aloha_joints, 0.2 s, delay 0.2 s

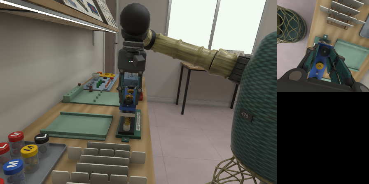R joints 104 35 93 117 -76 -95 -3, 601 -18 137, 1 0 -100, 100 -7 1, 34. Torso joints 446. Base. Camera 616 493 315, -8 -95 -30, -100 6 7
[1.809, 0.606, 1.628, 2.044, -1.323, -1.649, -0.048, 0.30, 0.446, 0.000, 0.000, 0.000]

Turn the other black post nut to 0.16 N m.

[1.805, 0.590, 1.622, 2.009, -1.321, -1.654, -0.065, 0.28, 0.447, 0.000, 0.000, 0.000]
